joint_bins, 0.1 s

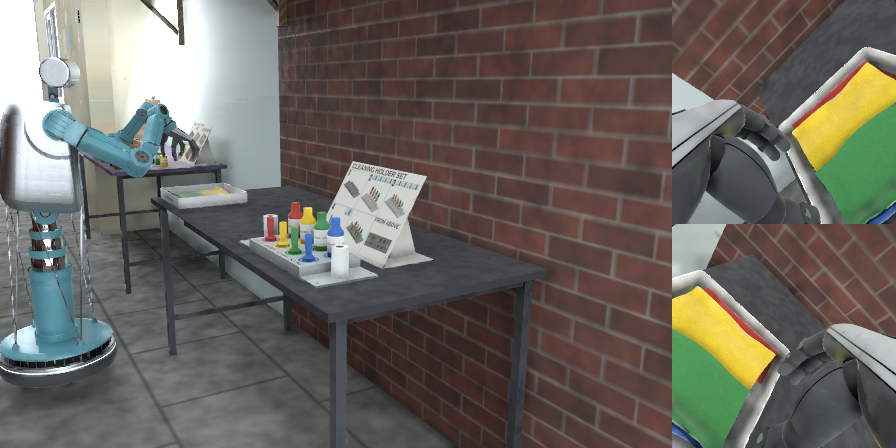R joints 65 12 -37 101 21 -109 40, 571 -101 217, 1 0 -100, 100 0 1, 62, tips 15 8 124, 21 86 125, 4 86 125. L joints 68 16 -43 101 27 -106 46, 571 97 216, 1 0 -100, -100 0 -1, 62, tips 15 -8 124, 21 -86 125, 4 -86 125. Torso joints 279. Base. Camera -191 -2777 532, 48 85 -22, 87 -50 0

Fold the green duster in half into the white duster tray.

126 127 129 126 126 129 126 167 128 128 128 128 128 128 128 128 128 126 127 130 126 126 129 125 166 128 128 128 128 128 128 128 128 128 135 128 128 128
